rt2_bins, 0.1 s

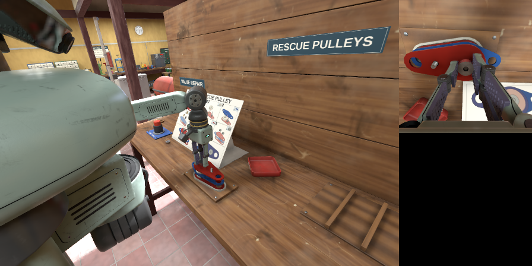R 573 34 81, 0 0 -100, 26 96 0, 23. Base. Camera 124 -324 467, 71 57 -42, 59 -80 -8

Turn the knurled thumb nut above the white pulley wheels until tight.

0 128 128 128 128 129 92 183 128 128 128
